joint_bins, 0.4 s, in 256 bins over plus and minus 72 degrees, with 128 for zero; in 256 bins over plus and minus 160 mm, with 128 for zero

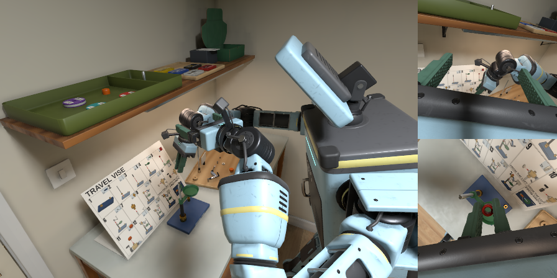R joints 97 17 -70 77 -104 86 14, 586 -42 250, 25 24 -94, 68 -73 -1, 18. L joints 95 52 -46 132 56 -53 -133, 450 105 526, 73 -67 -7, -68 -74 1, 110. Torso joints 495. Base. Camera 294 650 782, 20 -85 -48, -98 -21 -4

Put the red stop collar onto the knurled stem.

128 124 127 127 127 128 131 1 128 128 128 128 128 128 128 255 128 128 128 128
